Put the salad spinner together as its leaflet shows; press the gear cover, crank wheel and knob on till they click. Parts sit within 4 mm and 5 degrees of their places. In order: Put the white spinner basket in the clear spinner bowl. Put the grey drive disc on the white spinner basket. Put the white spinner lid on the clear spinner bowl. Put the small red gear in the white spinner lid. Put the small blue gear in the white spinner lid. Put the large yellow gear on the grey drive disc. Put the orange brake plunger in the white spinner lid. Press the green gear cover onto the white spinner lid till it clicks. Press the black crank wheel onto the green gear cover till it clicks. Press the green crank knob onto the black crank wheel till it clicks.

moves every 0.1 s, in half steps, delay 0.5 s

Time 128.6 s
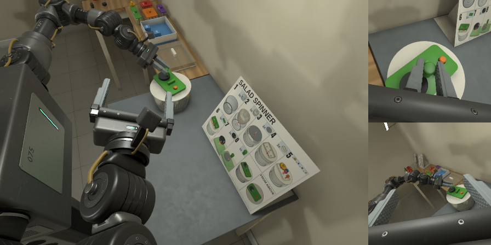C555 R475574323498507600595531500110e499599203 L478655433576561479474499403020e367603466

L498506498
L498512498
L500516498
L500516500
L500516500
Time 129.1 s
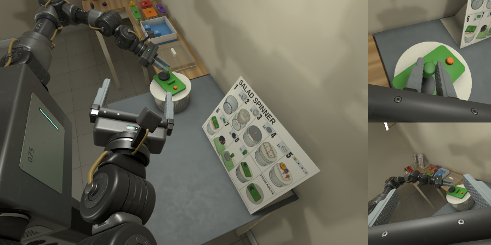C555 R475574323498507600595531500110e499599203 L479656435577561482478500403020e366603466

L500516500
L500512500
hold
hold
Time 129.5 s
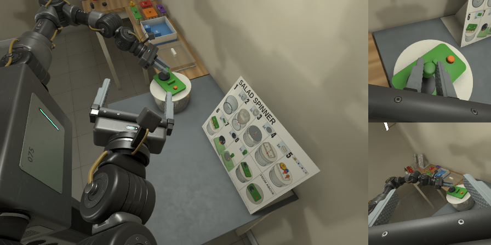C555 R475574323498507600595531500110e499599203 L478658435577562482477500403020e366604466

hold
L500508500
L502514500
L504520499
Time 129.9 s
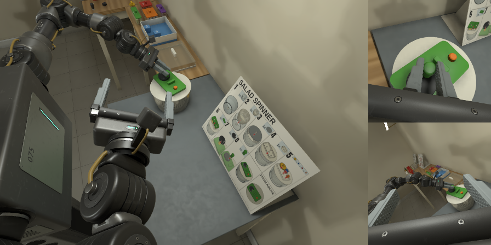C555 R475574323498507600595531500110e499599203 L479660435577561482477500403020e367604466

L506526499
Le515498503
hold
hold
hold
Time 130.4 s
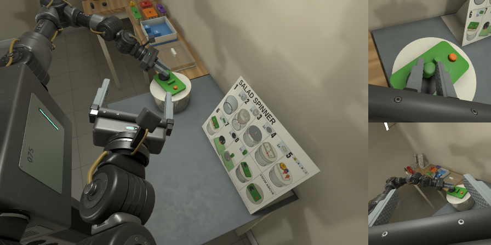C555 R475574323498507600595531500110e499599203 L479661435577561482477500403020e366605466

hold
L500512500
L498502500
L498492500
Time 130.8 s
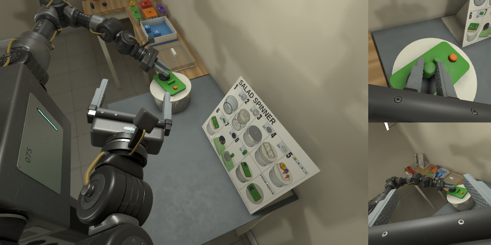C555 R474574322498507600595531500110e499598203 L479661435578560483478501402020e367604466

L498486500
L500486498
hold
L500496498
hold
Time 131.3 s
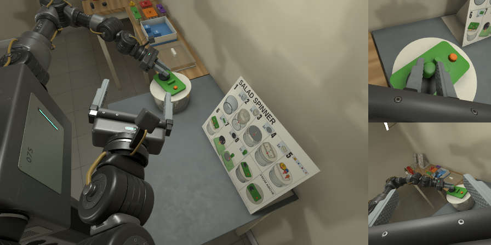C555 R475574322498507600595531500110e499599203 L479661435578561482478500403020e367604466

hold
L500500500
L500504500
L500508500
